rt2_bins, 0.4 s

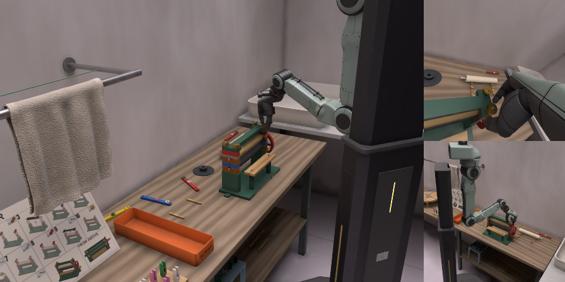R 502 120 236, 0 0 -100, 100 -2 0, 22, tips 19 28 148, 20 86 149, 8 53 81, -13 49 73. Base. Camera -1038 856 866, 88 -27 -39, -31 -95 -3

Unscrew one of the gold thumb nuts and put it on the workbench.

0 126 129 128 128 128 74 208 129 129 129 128 126 128 128 128 132 127 128 131 128 128 128
